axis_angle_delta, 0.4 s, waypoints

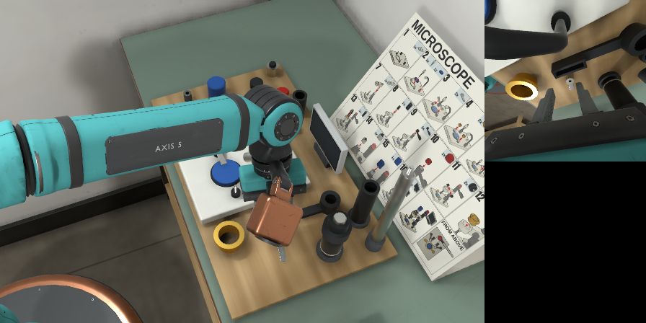R 601 126 69, 1 -35 -94, 100 2 0, 39. Camera 488 -284 864, 8 57 -82, 99 -14 -1

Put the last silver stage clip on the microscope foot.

position: 1.3 -1.3 -1.5; rotation: 0.04 0.01 -1.00 10.1
